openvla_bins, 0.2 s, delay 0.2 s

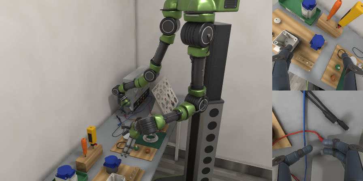R -82 205 1849, 5 88 48, -89 -18 42, 22, tips 0 -20 129, 12 19 131, -12 19 130. L -64 292 1164, -52 73 44, -7 -55 83, 126, tips 0 75 145, 12 -74 147, -12 -74 147. Base. Camera 921, -2 -93 -38

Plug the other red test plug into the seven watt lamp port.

128 128 129 128 128 128 45 128 128 128 128 128 128 128 128 128 128 128 128 128 128 128 255 128 128 128 128 128 128 128 128 128 128 128 128
